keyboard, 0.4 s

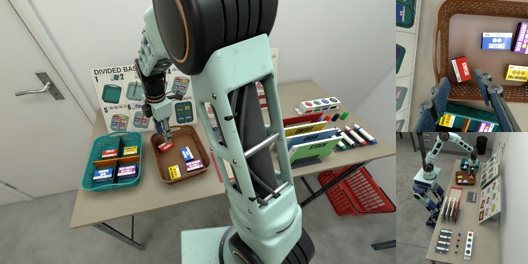R -140 521 445, -2 100 -1, 65 0 -76, 49. Base. Camera 615, 0 75 66, 100 0 0

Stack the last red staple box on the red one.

> a1 f13 x6
